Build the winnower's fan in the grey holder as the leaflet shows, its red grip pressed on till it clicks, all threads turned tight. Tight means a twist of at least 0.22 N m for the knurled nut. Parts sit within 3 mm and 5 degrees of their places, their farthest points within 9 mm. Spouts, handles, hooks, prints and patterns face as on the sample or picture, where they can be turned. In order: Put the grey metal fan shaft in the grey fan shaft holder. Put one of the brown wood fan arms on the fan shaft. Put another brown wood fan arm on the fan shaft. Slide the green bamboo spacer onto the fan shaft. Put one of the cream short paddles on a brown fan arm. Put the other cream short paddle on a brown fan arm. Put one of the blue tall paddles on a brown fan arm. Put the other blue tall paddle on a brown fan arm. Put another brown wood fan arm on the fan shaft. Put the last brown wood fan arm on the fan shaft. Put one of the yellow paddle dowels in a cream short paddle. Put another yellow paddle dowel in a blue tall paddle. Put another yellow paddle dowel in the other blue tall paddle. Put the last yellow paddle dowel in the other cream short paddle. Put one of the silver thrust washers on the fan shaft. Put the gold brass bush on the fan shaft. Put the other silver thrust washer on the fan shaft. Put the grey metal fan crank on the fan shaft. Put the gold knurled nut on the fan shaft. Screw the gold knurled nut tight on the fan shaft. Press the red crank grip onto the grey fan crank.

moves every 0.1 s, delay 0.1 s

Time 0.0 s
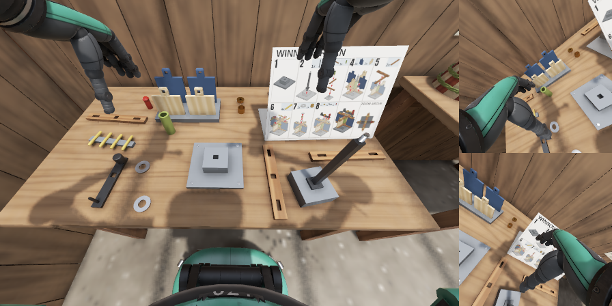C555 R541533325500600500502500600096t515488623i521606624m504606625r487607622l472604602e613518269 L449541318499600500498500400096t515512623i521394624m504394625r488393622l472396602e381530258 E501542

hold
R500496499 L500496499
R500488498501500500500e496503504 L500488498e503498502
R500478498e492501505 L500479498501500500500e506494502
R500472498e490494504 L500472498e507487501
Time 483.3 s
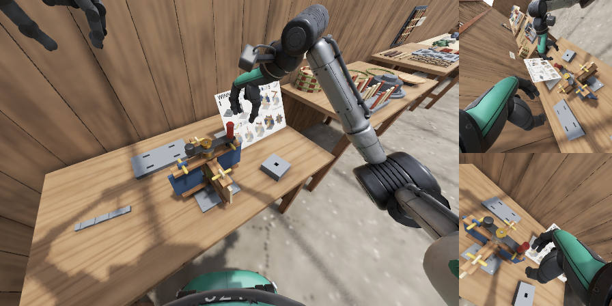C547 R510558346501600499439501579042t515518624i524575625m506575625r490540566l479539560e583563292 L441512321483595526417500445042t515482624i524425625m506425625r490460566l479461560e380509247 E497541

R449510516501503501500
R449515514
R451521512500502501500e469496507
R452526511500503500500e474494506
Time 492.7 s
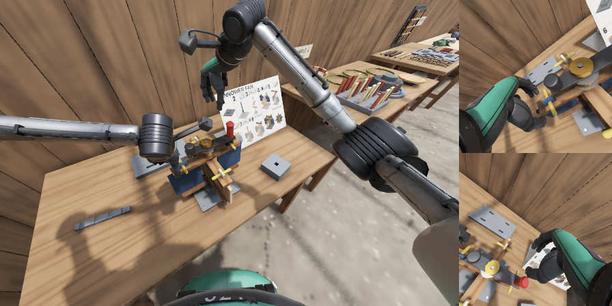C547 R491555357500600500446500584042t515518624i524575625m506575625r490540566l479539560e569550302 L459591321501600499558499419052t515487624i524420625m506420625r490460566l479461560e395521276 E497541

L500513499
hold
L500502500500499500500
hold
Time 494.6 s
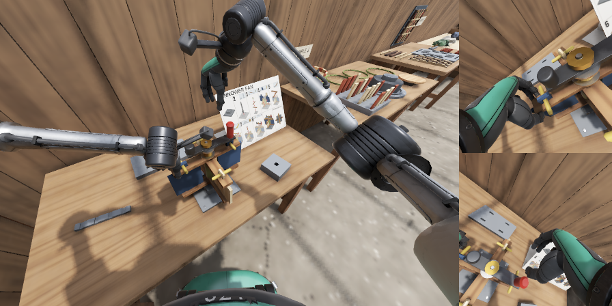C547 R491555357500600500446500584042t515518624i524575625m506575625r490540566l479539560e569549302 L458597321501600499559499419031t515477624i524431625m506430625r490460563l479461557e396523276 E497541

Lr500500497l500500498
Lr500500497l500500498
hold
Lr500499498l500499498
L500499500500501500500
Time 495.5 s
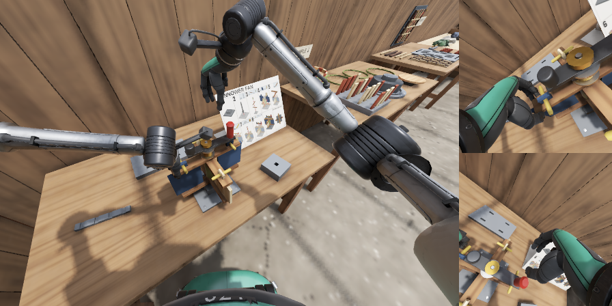C547 R491555357500600500446500584042t515518624i524575625m506575625r490540566l479539560e569549302 L458597321501600499557499418031t516477624i524431625m506431625r490459557l478459552e395523276 E497541

Lt501480495r500498499
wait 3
Lt500490498i499505499m500505499
Lt501500500i500501500m500501500
Lt500501500i500499500m500499500
L500500500t500501500i500498500m500498500
L500500500t500501500i500498500m500498500
Lt500502500i500497500m500497500
Lt500508500i500492500m500491500r500502504l500501503
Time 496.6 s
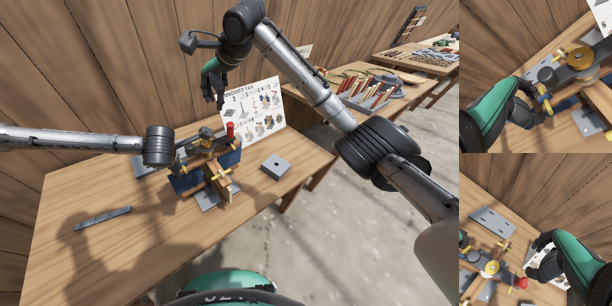C547 R491555357500600500446500584042t515518624i524575625m506575625r490540566l479539560e569549302 L458597322501600499556499417036t516480624i524429625m506429625r490457556l478458551e395523276 E497541

Li500492500
Lt499505500r500502507l501502506
Ll500501503
Lr500500504l500500503
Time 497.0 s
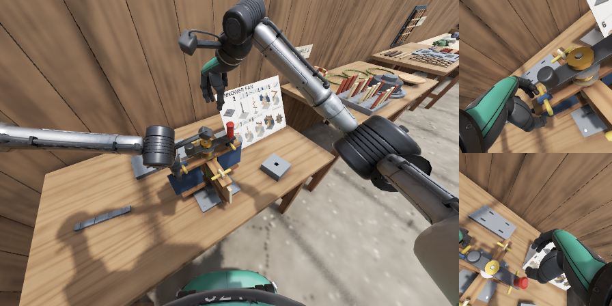C547 R491555357500600500446500584042t515518624i524575625m506575625r490540566l479539560e569549302 L458597322501600499556499417052t516487624i524421625m507420625r490459560l478460555e395523276 E497541

Lr500500502l500500502
Lr500500502
Lr500500502l501500502
hold
Ll501500501
hold
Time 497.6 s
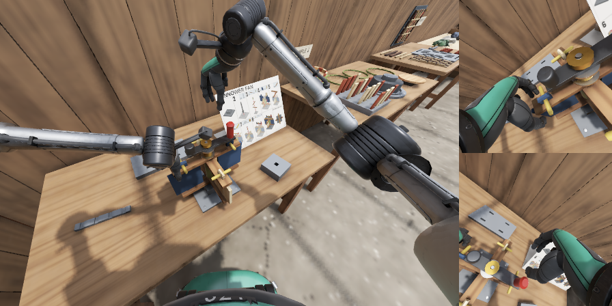C547 R491555357500600500446500584042t515518624i524575625m506575625r490540566l479539560e569549302 L458597322501600499556499417052t515487624i524420625m507420625r490459566l479460559e395523276 E497541

R500497500 L500500500
R500492499
R500483499
R500473500
R500461500 L500497500
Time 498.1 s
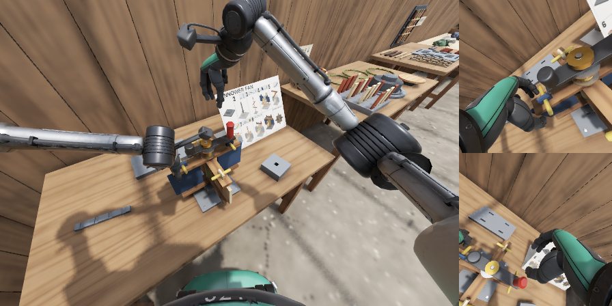C547 R491552357500600500446500584042t515518624i524575625m506575625r490540566l479539560e568548302 L458597322501600499556499417052t515487624i524420625m507420625r490459566l479461559e395523276 E497541

R500452500 L500492500
R500447499 L500484500
R499445499e491455503 L500475499
R499449499e498453499 L503465499500504500500
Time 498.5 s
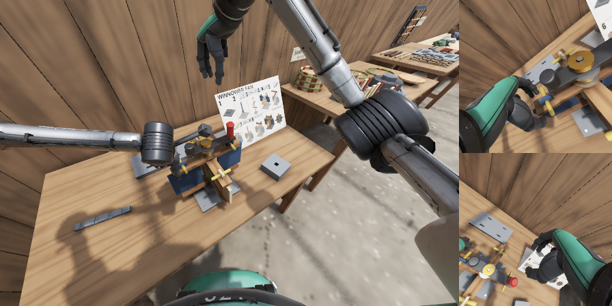C547 R491534357500600500446500584042t515518624i524575625m506575625r490540566l479539560e563537304 L458594322501600499556499417052t515487624i524420625m507420625r490459566l479461559e394522275 E497541

R501455500e499454497 L508458498499510502500
R501467499e500466496 L514454497498515503500e501478495
R501478500e500477496 L520455497498518503500e505477497
R500488500e501488497 L523457499498519503500
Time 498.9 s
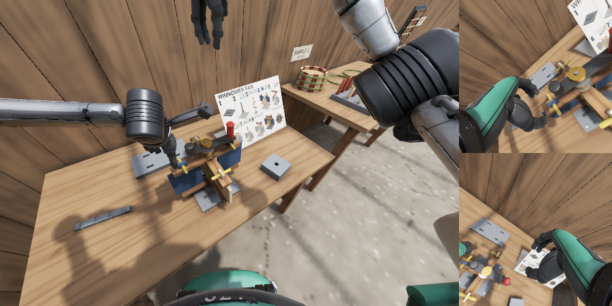C547 R491516357500600500445500584042t515518624i524575625m506575625r490540566l479539560e563519303 L461578321498600498546499411052t515487624i524420625m507420625r490459566l479461559e394515273 E497541

R500495501 L525461500499519504500
L527464501499519504500
R500500500 L529467502499519503500
L531471503499519503500
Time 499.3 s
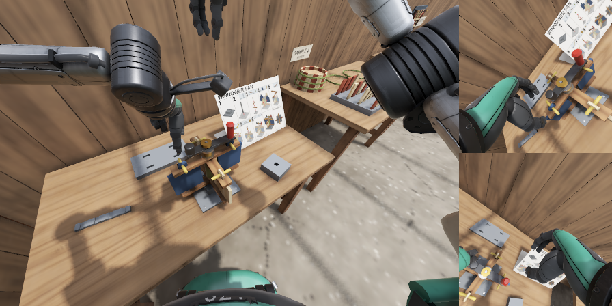C547 R491513357500600500446500584042t515518624i524575625m506575625r490540566l479539560e562515303 L470561321493600498520499402052t515487624i524420625m507420625r490459566l479461559e398508274 E497541

L533475504500519503500
L535480506500519504500
L536485509500519504500e523490512
L536492511501519503500e523493512
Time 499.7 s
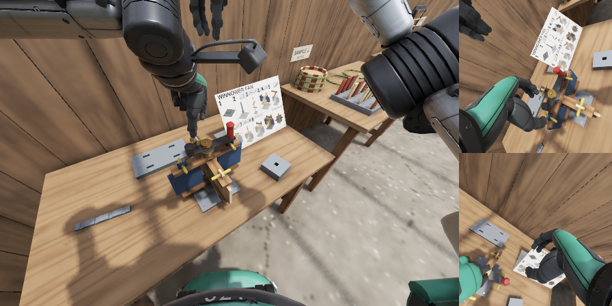C547 R491513357500600500446500584042t515518624i524575625m506575625r490540566l479539560e562516303 L483551324487599500493499400052t515487624i524420625m507420625r490459566l479461559e405503278 E497541

L536499513501519503500
L535506514501519503500
L533514515502519503500
L530520516502519503500
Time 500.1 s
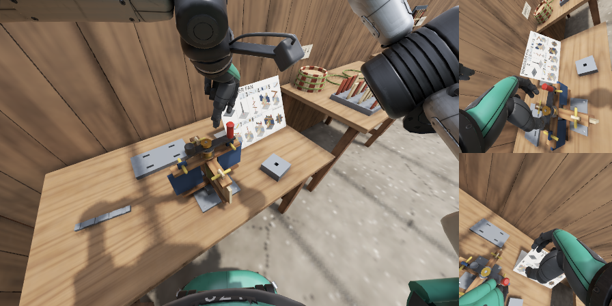C547 R491513357500600500446500584042t515518624i524575625m506575625r490540566l479539560e562516303 L498550329482598505467499406052t515487624i524420625m507420625r490459566l479461559e415502284 E497541

L526527517502519502500
L522532517502519502500e512516511
L518537516503519502500e507517509
L513541515503519502500
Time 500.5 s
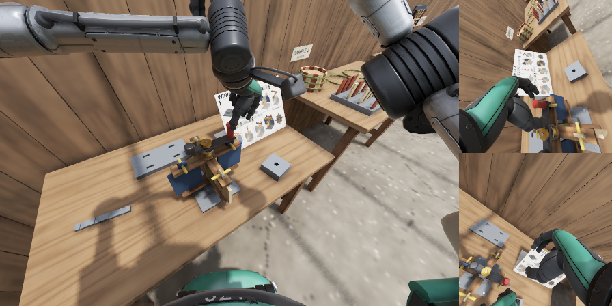C547 R491513357500600500446500584042t515518624i524575625m506575625r490540566l479539560e562516303 L509559336481597512443499418052t515487624i524420625m507420625r490459566l479461559e422507289 E497541

L509544514503518502500
L505545513503517502500
L502541511503515501500
L501532508502511501500e500515503
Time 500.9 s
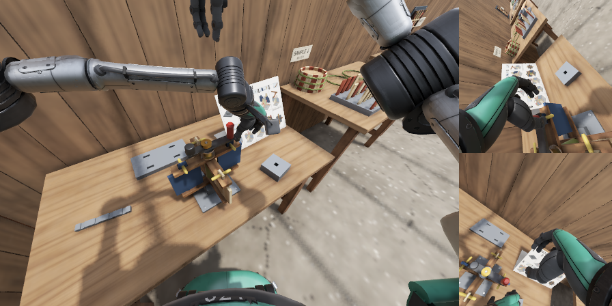C546 R491513357500600500446500584042t515518624i524575625m506575625r490540566l479539560e562516303 L514577343481596521424499435052t515487624i524420625m507420625r490459566l479461559e424517293 E497541

L501520505501506500500
L502510502501503500500
L501504501
hold
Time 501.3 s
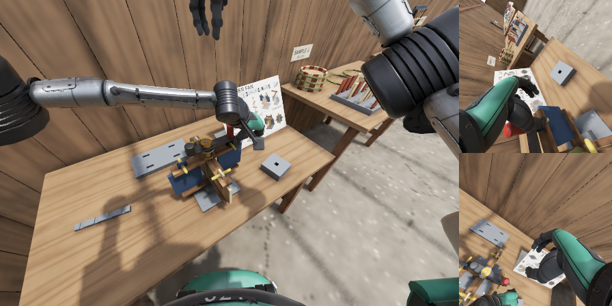C547 R491512357500600500446500584042t515518624i524575625m506575625r490540566l479539560e562515303 L514586345483595525417500444052t515487624i524420625m507420625r490459566l479461559e424521293 E497541

hold
hold
hold
L501504500
L501509501
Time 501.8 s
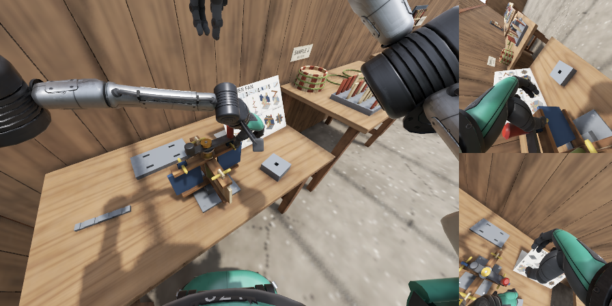C547 R491513357500600500446500584042t515518624i524575625m506575625r490540566l479539560e562516303 L514586345483595525417500445052t515487624i524420625m507420625r490459566l479461559e424521294 E497541

L502514501
L502515501
L501514502
L500510503
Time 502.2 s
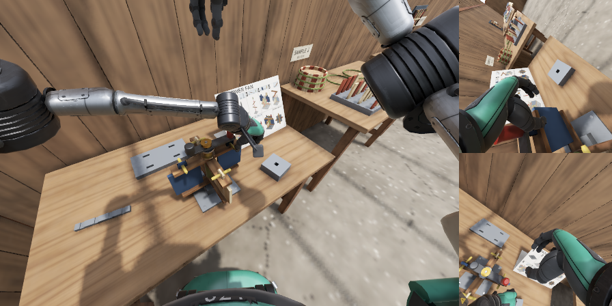C547 R491513357500600500446500584042t515518624i524575625m506575625r490540566l479539560e562516303 L515592345483595525417500445052t515487624i524420625m507420625r490459566l479461559e425524294 E497541

L499505503
L499501503
L498499502
L498499502
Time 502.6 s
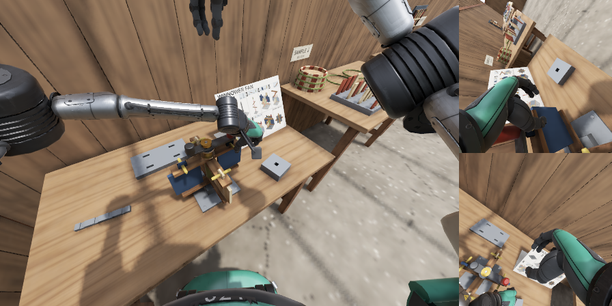C547 R491513357500600500446500584042t515518624i524575625m506575625r490540566l479539560e562516303 L515594347483595525417500444052t515487624i524420625m507420625r490459566l479461559e426526295 E497541

hold
L499500502
hold
hold
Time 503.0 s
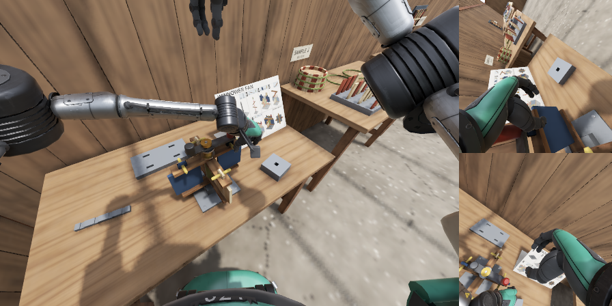C547 R491513357500600500446500584042t515518624i524575625m506575625r490540566l479539560e562516303 L514594348483595525417500445052t515487624i524420625m507420625r490459566l479461559e425526294 E497541

hold
hold
L501495499
L502488497
L503478495e499485498
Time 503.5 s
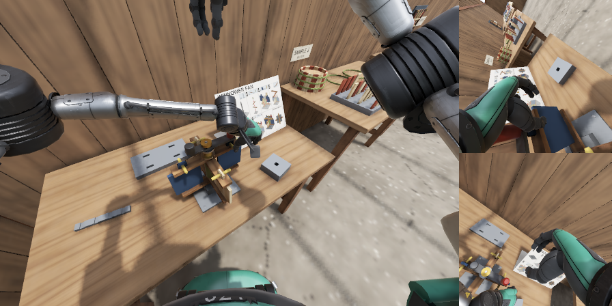C547 R491513357500600500446500584042t515518624i524575625m506575625r490540566l479539560e562516303 L514593348483595525417500444052t515487624i524420625m507420625r490459566l479461559e425526294 E497541

L503470492499500500500
L500461489498498499500
L496455485496496498500
L486454483495494497500
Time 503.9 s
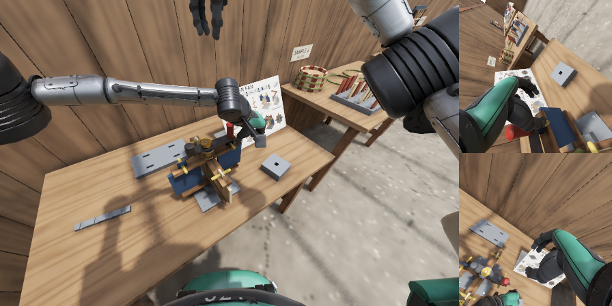C547 R491513357500600500446500584042t515518624i524575625m506575625r490540566l479539560e562516303 L515582345484596524417500444052t515487624i524420625m507420625r490459566l479461559e424520293 E497541

Re500501500 L476458483494492496500e474481485
L465465490494491495500e468487482
L459471499493491495500e467493481
L454479511493490494500e467501481
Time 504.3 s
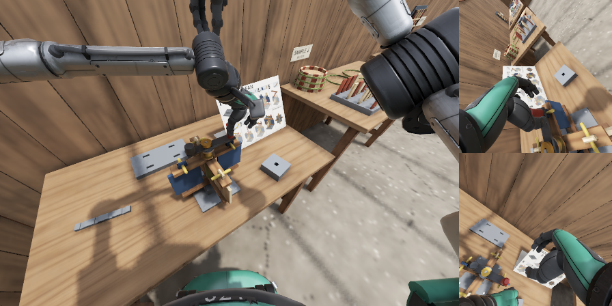C547 R491513357500600500446500584042t515518624i524575625m506575625r490540566l479539560e562516303 L507565339487598516424500436052t515487624i524420625m507420625r490459566l479461559e415513288 E497541

L453484523493490494500e473505484
L455490532493490494500e481508489
L458493538494491494500e488509494
L461496541496492495500e494508498
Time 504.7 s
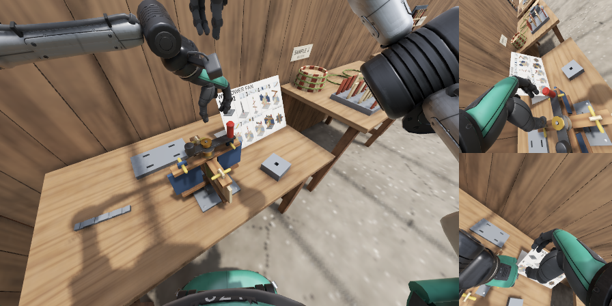C547 R491512357500600500446500584042t515518624i524575625m506575625r490540566l479539560e562516303 L489558346494600505433500426052t515487624i524420625m507420625r490459566l479461559e404514281 E497541

L462499540497493496500e498509501
L465500531498496497500e498508501
L468500521e496504498
L476497512e495500496
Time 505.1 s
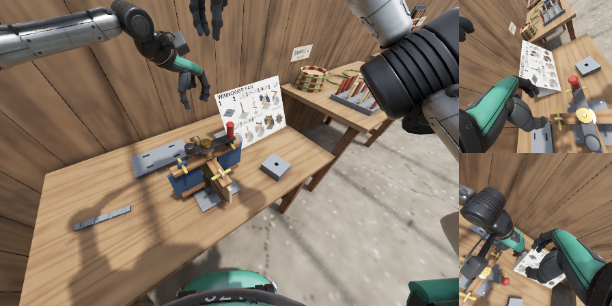C547 R491513357500600500446500584042t515518624i524575625m506575625r490540566l479539560e562516303 L473557361501600499441500420052t515487624i524420625m507420625r490459566l479461559e402518281 E497541

L485495505e497500498
L493498501
hold
hold
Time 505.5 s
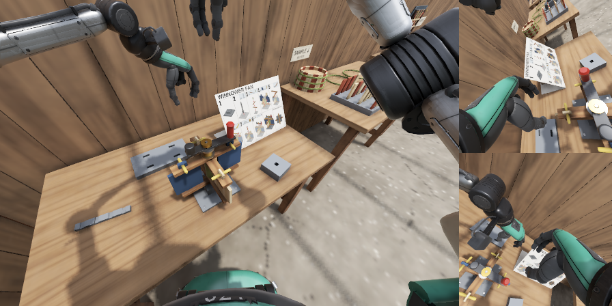C547 R491513357500600500446500584042t515518624i524575625m506575625r490540566l479539560e562516303 L466556364501600500441500420052t515487624i524420625m507420625r490459566l479461559e400518280 E497541

hold
hold
hold
hold
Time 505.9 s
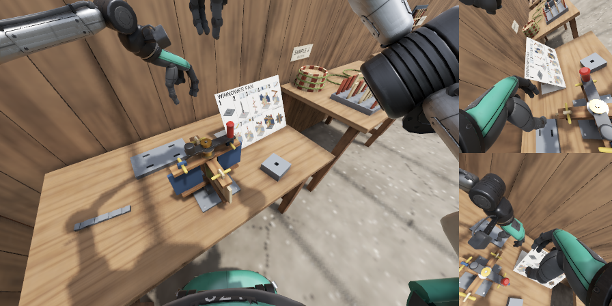C547 R491512357500600500446500584042t515518624i524575625m506575625r490540566l479539560e562516303 L465556364501600500441500420052t515487624i524420625m507420625r490459566l479461559e400518280 E497541

hold
hold
hold
hold
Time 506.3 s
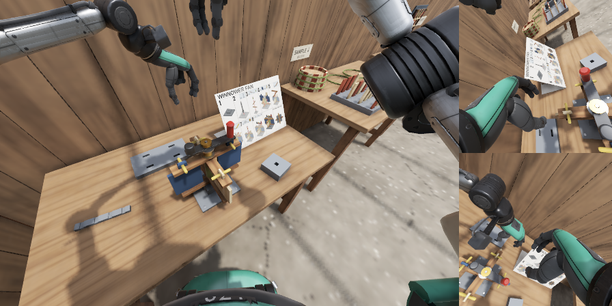C547 R491512357500600500446500584042t515518624i524575625m506575625r490540566l479539560e562516303 L466556364501600500441500420052t515487624i524420625m507420625r490459566l479461559e400518280 E497541

done
